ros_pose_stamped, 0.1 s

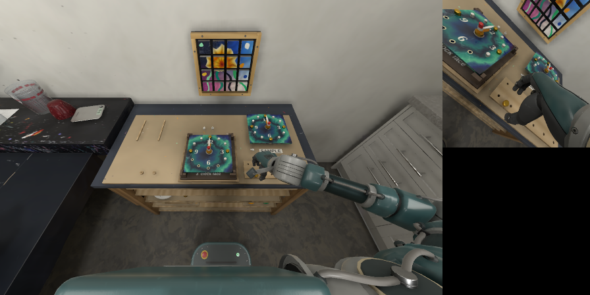R 418 -163 886, 0 1 -100, 99 16 0, 54, tips 15 9 125, 23 78 126, 6 76 126, -10 40 66, -22 39 59. Base. Head 0 54. Camera 125 -5 1454, 59 0 -81, 0 -100 0
pose: {position: {x: 0.4183, y: -0.1626, z: 0.8864}, orientation: {x: -0.649, y: -0.761, z: -0.002, w: 0.005}}
gripper: {position: 0.0536}
thumb: {thumb_x: 0.0152, thumb_y: 0.0088, thumb_z: 0.1251}
index: {index_x: 0.0233, index_y: 0.0783, index_z: 0.1258}
middle: {middle_x: 0.0061, middle_y: 0.0764, middle_z: 0.1256}
ring: {ring_x: -0.0099, ring_y: 0.0401, ring_z: 0.0662}
little: {little_x: -0.0215, little_y: 0.0392, little_z: 0.0593}
base: {forward: 0.0000, left: 0.0000, turn_left: 0.000}
head: {pan: -0.001, tilt: 0.941}

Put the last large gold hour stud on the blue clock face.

pose: {position: {x: 0.4190, y: -0.1628, z: 0.8787}, orientation: {x: -0.665, y: -0.747, z: -0.001, w: 0.002}}
gripper: {position: 0.0413}
thumb: {thumb_x: 0.0152, thumb_y: 0.0166, thumb_z: 0.1246}
index: {index_x: 0.0233, index_y: 0.0726, index_z: 0.1258}
middle: {middle_x: 0.0061, middle_y: 0.0709, middle_z: 0.1251}
ring: {ring_x: -0.0099, ring_y: 0.0402, ring_z: 0.0655}
little: {little_x: -0.0209, little_y: 0.0391, little_z: 0.0589}
base: {forward: 0.0001, left: 0.0001, turn_left: 0.000}
